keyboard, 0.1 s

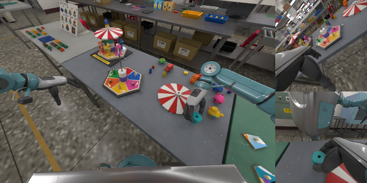R 276 421 169, 22 82 -53, -92 0 -39, 38, tips 16 19 124, 21 72 125, 4 72 125. L -342 374 270, 0 100 0, -47 0 -88, 96, tips 15 12 123, 21 -106 124, 4 -106 125. Base. Camera 484, 0 79 61, 100 0 0

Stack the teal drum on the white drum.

R> a15 r10 w12 e4 x15
